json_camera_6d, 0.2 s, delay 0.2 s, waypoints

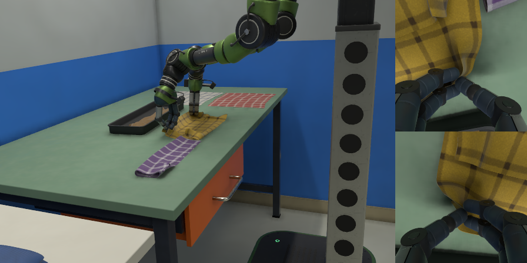R -15 -85 1603, -5 97 25, -3 25 -97, 0, tips 0 -1 143, 12 11 145, -12 9 146. L -112 -19 1396, 1 93 37, -69 27 -67, 0, tips 0 1 144, 12 -11 146, -12 -7 146. Base. Camera 1204, -5 -96 -28
{"right": {"position": [-0.015, -0.085, 1.603], "rotation": [0.998, 0.055, -0.015, -0.029, 0.253, -0.967], "gripper": 0.000, "thumb": [0.000, -0.001, 0.143], "index": [0.012, 0.011, 0.145], "middle": [-0.012, 0.009, 0.146]}, "left": {"position": [-0.112, -0.019, 1.396], "rotation": [0.720, 0.251, -0.647, -0.694, 0.269, -0.668], "gripper": 0.000, "thumb": [0.000, 0.001, 0.144], "index": [0.012, -0.011, 0.146], "middle": [-0.012, -0.007, 0.146]}, "base": [0.000, 0.000, 0.000]}

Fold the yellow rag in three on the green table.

{"right": {"position": [0.020, -0.112, 1.578], "rotation": [0.940, 0.334, 0.077, -0.014, 0.262, -0.965], "gripper": 0.000, "thumb": [0.000, 0.010, 0.137], "index": [0.012, 0.002, 0.142], "middle": [-0.012, -0.001, 0.142]}, "left": {"position": [-0.077, -0.047, 1.374], "rotation": [0.688, 0.515, -0.511, -0.691, 0.250, -0.678], "gripper": 0.000, "thumb": [0.000, -0.010, 0.137], "index": [0.012, -0.002, 0.142], "middle": [-0.012, 0.005, 0.141]}, "base": [-0.001, -0.001, 0.000]}
